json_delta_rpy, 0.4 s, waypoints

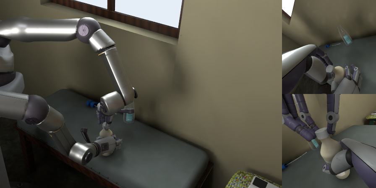R 439 302 55, -42 73 -55, 87 50 0, 50, tips 21 36 137, 26 90 141, 5 116 138, -18 116 134. L 458 277 171, -11 5 -99, 49 -87 -10, 22, tips 16 -31 137, 24 -69 138, 5 -70 138, -13 -65 134. Camera 832 -688 989, -19 82 -53, 96 27 7

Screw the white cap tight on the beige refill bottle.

{"right": {"position": {"x": 0.5, "y": -0.5, "z": -0.3}, "rotation": {"roll": 0.2, "pitch": -0.3, "yaw": 0.2}, "grip": 0.33, "thumb": {"thumb_x": 2.4, "thumb_y": 30.1, "thumb_z": -9.7}, "index": {"index_x": -1.2, "index_y": -14.1, "index_z": -0.1}, "ring": {"ring_x": 0.0, "ring_y": -0.1, "ring_z": 0.0}}, "left": {"position": {"x": -0.7, "y": 0.5, "z": -2.7}, "rotation": {"roll": -0.6, "pitch": -1.9, "yaw": -3.6}, "grip": 0.07, "thumb": {"thumb_x": 2.0, "thumb_y": -11.1, "thumb_z": -3.0}, "index": {"index_x": -1.0, "index_y": 8.4, "index_z": -2.2}, "middle": {"middle_x": 0.0, "middle_y": 4.1, "middle_z": -1.9}, "ring": {"ring_x": -0.3, "ring_y": -1.4, "ring_z": 0.0}}}
